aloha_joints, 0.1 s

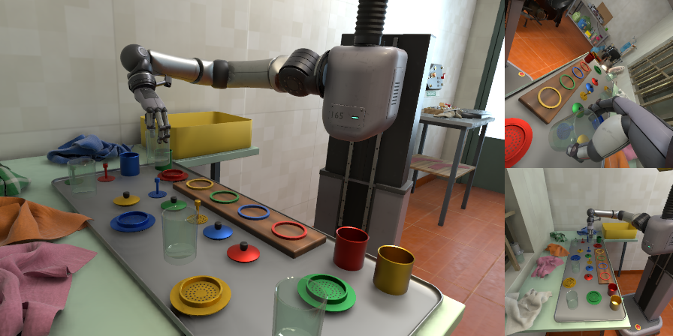R joints 143 97 44 96 -60 -85 -71, 387 -368 140, 0 0 -100, 30 95 0, 50, tips 13 8 105, 20 71 105, 5 70 105, -8 34 49. Torso joints 752. Base. Camera 910 288 327, -78 -55 -30, -59 81 6
[2.497, 1.686, 0.767, 1.670, -1.040, -1.482, -1.237, 0.62, 0.013, 0.008, 0.105, 0.020, 0.071, 0.105, 0.005, 0.070, 0.105, -0.008, 0.034, 0.049, 0.752, 0.000, 0.000, 0.000]

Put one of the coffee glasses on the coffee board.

[2.435, 1.814, 0.866, 1.941, -1.105, -1.490, -1.121, 0.44, 0.014, 0.026, 0.103, 0.019, 0.062, 0.104, 0.005, 0.060, 0.103, -0.008, 0.034, 0.048, 0.753, 0.000, 0.000, 0.000]
